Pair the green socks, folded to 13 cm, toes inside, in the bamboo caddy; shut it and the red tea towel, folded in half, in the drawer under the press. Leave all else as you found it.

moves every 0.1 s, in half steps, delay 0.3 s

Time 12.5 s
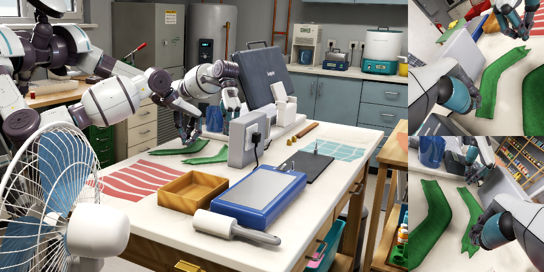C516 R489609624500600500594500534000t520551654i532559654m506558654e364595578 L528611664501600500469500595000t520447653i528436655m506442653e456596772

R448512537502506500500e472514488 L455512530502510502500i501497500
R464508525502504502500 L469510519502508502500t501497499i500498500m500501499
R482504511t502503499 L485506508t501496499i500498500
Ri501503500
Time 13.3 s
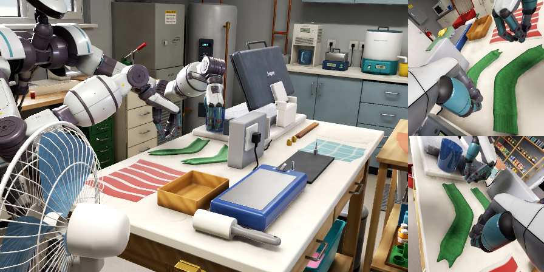C516 R468609637500600500596500526000t519548654i530561654m506564655e355600574 L511609674500600500481500598000t520452653i530438655m505436654e452601786

Ri500504500 Lt501497499i501497500
Ri500504500 Li501496500
Ri500504500 Li500496500
Ri501504500 Li500497500
Ri501504500 Li500497500
Ri501504500
Ri500504500 Li501496500
Rt501502499i500504500 Li501496500
Ri500504500 Li500496500m501500500
Ri501504500 Li500496500
Rt502504499i501504500m500499500 Li500496500
Ri501504500 Lt501497499i501497500
Ri500504500 Li501497500
Ri500504500 Li501496500
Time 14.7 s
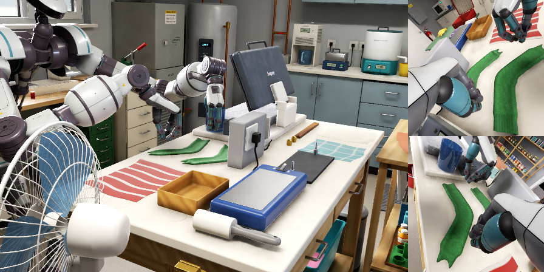C516 R469609637500600500596500527000t519548653i530561654m506564655e355600574 L511609674500600500481500598000t520452653i531438655m506436654e452601785

Ri500504500 Lt501496499i500496500
Ri501504500 Li500496500
Rt501503499i501504500 Li500497500
Ri501504500 Li501497500
Ri500504500 Li501496500
Ri500504500 Li501496500
Ri500504500 Lt500497499i500496500
Ri501504500 Li500496500
Ri501504500 Li500496500
Ri501504500 Li501496500
Ri500504500 Li501496500
Ri500504500 Li501496500
Ri500504500 Li500496500
Ri501504500 Li500496500
R505502497t501501499i501509502m500502500 L502500498t501499499i501491502m500498500
R514502490500498500500t501491500i502515502m500511500 L511502494500498500500t501509500i502486502m499489501
R523502483t501480501i501524502m500520501 L520504489500496500500t500522501i501476502m499480501
R532504475500496498500t501476500i500524500m500524501 L527504484500494500500t500525500i500476500m500476501
R539506468500494498500t501483500i499518500m500517500 L531506481498494500500t500517500i499482500m500483500
R546506465500494498500i499509498 L536506477498492498500t501507499i499491498
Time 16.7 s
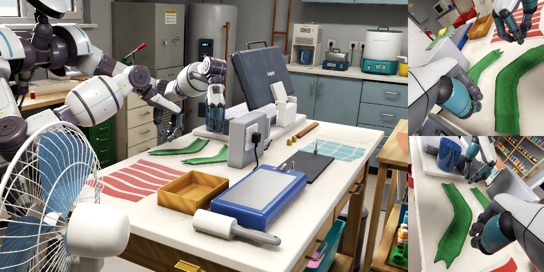C516 R470610637500600500596500527000t519548652i531566656m506566655e355600575 L512609673500600500480500598000t520452652i531433656m506433654e452601785

R550506461500496498500t501498500 L542506478498492498500m500498499
R550506461500496498500 L542504476498492498500t501500500
R548506465500494498500 L538506477500492500500i499500500
R541506468t500501500i499500500 L533506483500494500500
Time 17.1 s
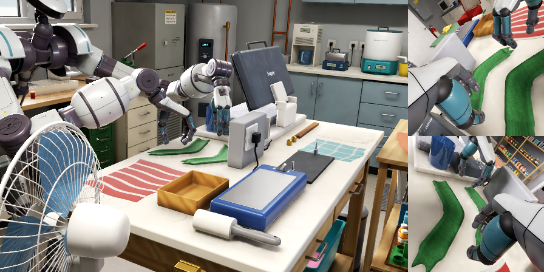C516 R479611629500600500595499531045t520525653i531590655m506590655e358599576 L520611669500600499475500597046t520475653i531409656m506410655e454600779

R532504475500496498500t501501500i499499500 L526502486498494498500
R525502482 L520502489t501499501i500501500
R516500488 L511502494
R507500493 L505502497
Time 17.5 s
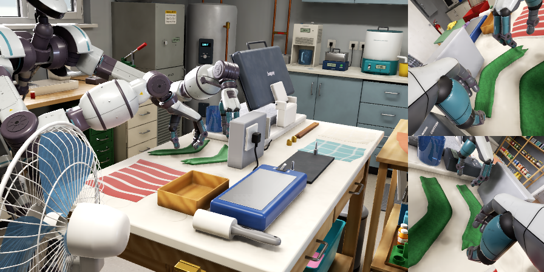C516 R489612622501600501594499534046t521525653i530591654m506590655e363597578 L528612664499600499470501596046t521476653i530409655m506410654e456598772

Lt500499500
hold
hold
R499518504500504500500 L498516498500506500500
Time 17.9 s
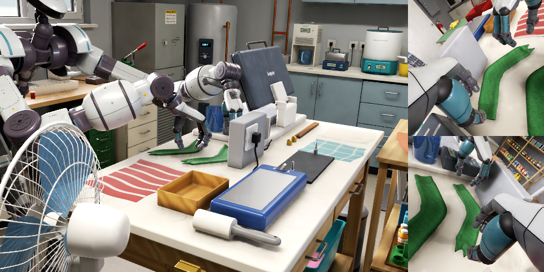C516 R492612620501600501594498535045t522525653i530590654m506590655e365596579 L530612663500600499469502595045t521475654i530409655m506410654e456598770

R501536504500508500500 L495532493500512500500
R501546504498508500500 L493542491500516500500
R501540504500508500500e492512501 L495540493500514500500
R500534502e492510501 L497536495500508500500
R500526500 L498528500500504500500
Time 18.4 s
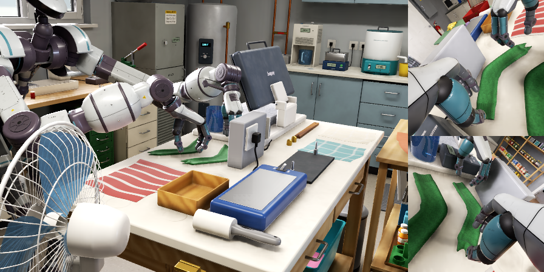C516 R492614620501600501594498533045t522525653i530590654m506590655e364598580 L529614663501600499472502596044t521474653i530409655m506410654e456599770

R500524500 L500524500
R500522500 L500524500
L498526500
R502510500
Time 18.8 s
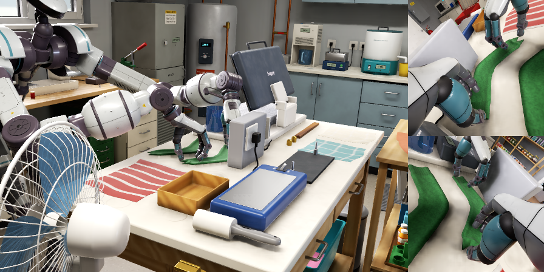C516 R492623621501600501596498529045t522525653i530590654m506590655e363601580 L529622661501600499480502598044t521474653i530409655m506410654e454601769

hold
R506510499
Rt500501500i500499500m500498500 L502522498t500498500i500503500m500502500
R508510499t500504500i500496500m500495500 L503516496t500494500i500507500m500505500
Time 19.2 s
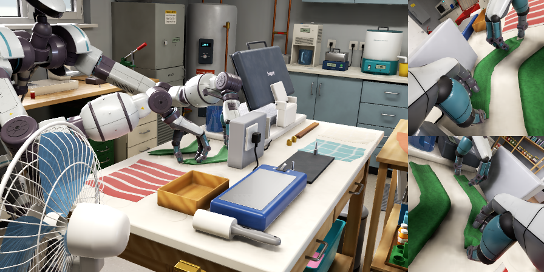C516 R491625621502600501596498529044t521526653i530590654m506590655e362602581 L528623662502600498480502598044t521474653i530409655m506410654e454602769

R510510500m500495500 L503510494
R512510502i500496500m500495500 L503508492t500495500i500507500m500505500
R512510500t500504500i500496500m500495500 L506508489t500495500i500507500m500505500
R512510500i500496500m500495500 L506508489t500495500i500507500m500505500
R510510500t500504500i500496500m500495500 L504510488t500495500i500507500m500505500
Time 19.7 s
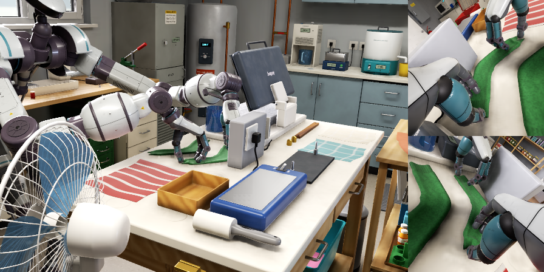C516 R492625621502600501596498529039t521528653i530588654m506587654e362602581 L528623662501600498480502598035t521470653i530415655m506414654e454602768

R510510500t500504500i500496500m500495500 L504510488t500495500i500507500m500505500
R510510500t500504500i500496500m500495500 L504512488t500495500i500507500m500505500
R512510498t500505500i500496500m500495500 L504512486t500495500i500507499m500505500
R512510498t500505500i500496500m500495500 L502512486t500495500i500507499m500505500
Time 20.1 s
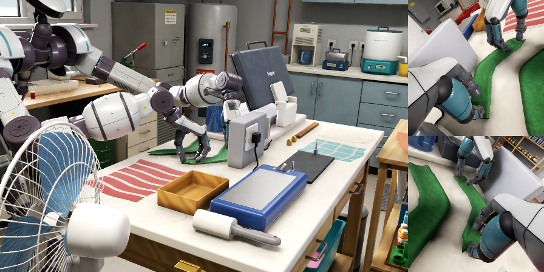C516 R493625622502600501596498529032t521530653i530583654m506581654e364602582 L529622661501600498480502598024t522465654i530422655m506419654e454601767

R512510498t500505500i500497500m500495500 L502512484t500495500i500506500m500505500
R510510498t500505500i500497501m500495500 L502514486t499495500i500504500m500505500
R510510498t500505500i500497501m500495500 L502514484t499494500m500505500
R505508495t500505500i500496500m500495500 L507508495t500494500m500505500
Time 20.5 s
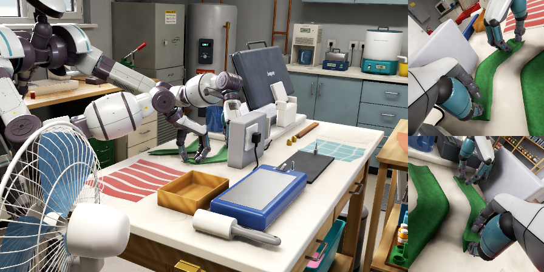C516 R494625622502600501596498529021t521535653i530577654m506575654e365601582 L529622660501600498480502598009t522458654i530432655m506426655e455601766

Rt500505500i500495500m500495500 Lt500498500i500501500m500501500
Rt500505500i500494500m500495500 Lt501496498i500503499m500501499
Rt500505500m500495500 Lt500495498m500501499
Rt500505500i500494500m500495500
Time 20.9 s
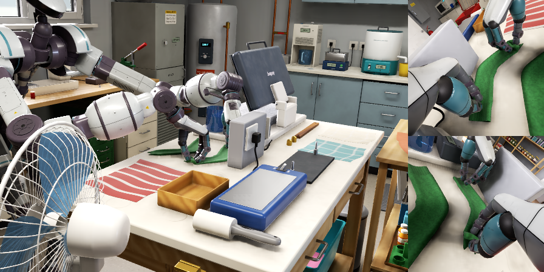C516 R495624623502600501596498529011t521540653i529573655m506570655e365601583 L529622659501600498480502598000t521453654i530435655m506431655e455601765

Rt500505500i500494500 L504504499
Rt500506500i500494499 L502498500m500501500
Rt500508499 L502492502t501497499
Rt500513496i500491497m500496498 L504506499
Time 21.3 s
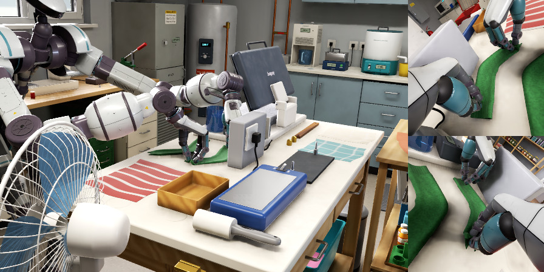C516 R495624622502600501596498529000t522545654i529567655m506564655e365601582 L529622659501600498480502598000t521451653i530436655m506433654e455601765

Rt501525491i499484494m500493496
Rt503535485i499478490m501490494
hold
Ri499478490
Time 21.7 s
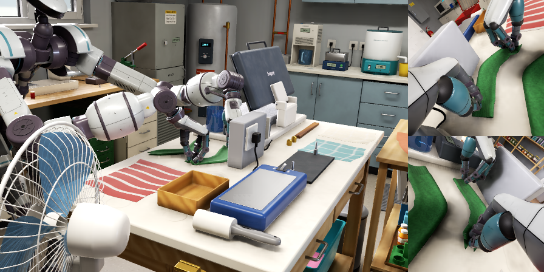C516 R495624622502600501596498529000t522545655i530563655m506561655e365601582 L530621659501600498480502598000t521450653i530436655m506435654e455600765

hold
hold
L500504498e508482515
Le516462531
Le519452535
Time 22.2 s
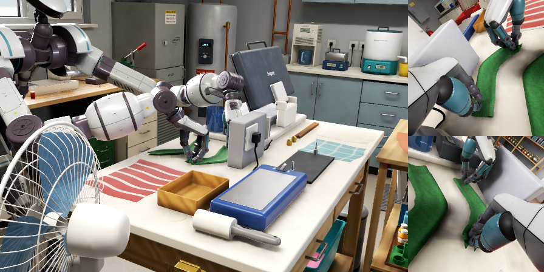C516 R495625622502600501596498529000t522547654i531563655m506560654e365601582 L530622659501600498480502598000t521450653i530436655m506435654e455600765

R502508500 Le517450533
L502498500e516450529
Le514450526
Le512450524
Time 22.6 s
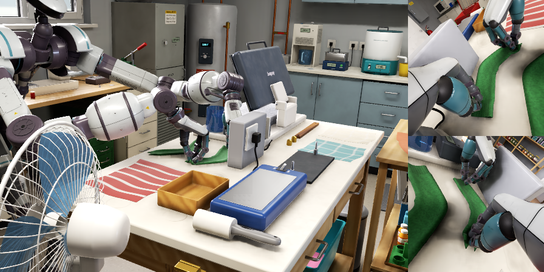C516 R495625622501600501596498529000t522547654i531563655m506560654e365601582 L529622659501600499480501598000t521450653i530436655m506435654e458594770

L502502498e513448520
L502500498e511448518
Le510450516
L502500500498500500500e510448514
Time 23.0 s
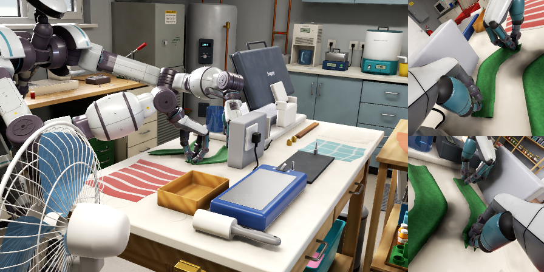C516 R495625622501600501596498529000t522547654i531563655m506560654e365601582 L530622659501600499480501598000t521450653i530436655m506435654e461583775

Le509454509
hold
hold
hold
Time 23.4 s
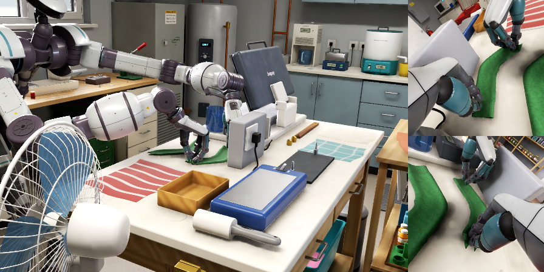C516 R495625622501600501596498529000t522547654i531563655m506560654e365601582 L530622659501600499480501598000t521450653i530436655m506435654e463572778

L500500500t501500500i499499500m500497501
L498498502500502500500t500511501i500489501m500487502
L496496501t501518501i500479501m500479501
L496496501500504500500t500522500i500477500m500484499
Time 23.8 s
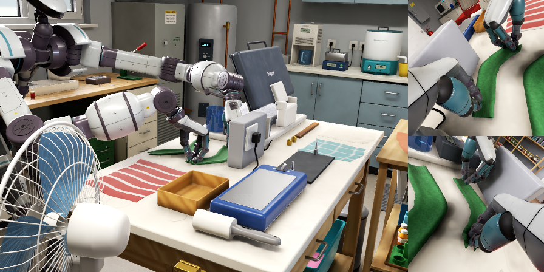C516 R495625622501600501596498529000t522547654i531563655m506560654e365601582 L530622659501600498480502598000t521450653i530436655m506435654e464569779

L494498501i500484499m500487499
L494498501500504502500m500493500
L494498501
L496496501
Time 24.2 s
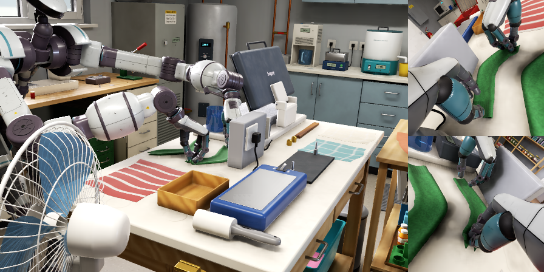C516 R495625622501600501596498529000t522547654i531563655m506560654e365601582 L529621659501600498482502598034t522469654i530415655m506416654e464569780

L498498502500502500500
L498498502
L496500499500502500500
L498500500500502500500
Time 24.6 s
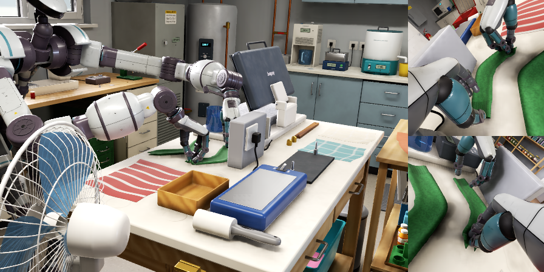C516 R495625622501600501596498529000t522547654i531563655m506560654e365601582 L527620660500600498484502599044t521474653i530410654m506410655e463569781

L500508500
L500516500
L500522500
L500522498
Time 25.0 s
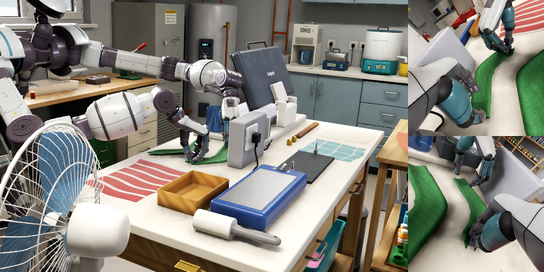C516 R495625622501600501596498529000t522547654i531563655m506560654e365601582 L526620660500600498485502599044t521474653i530410654m506410655e463569781

L502522498
L502520500
L502512500
hold
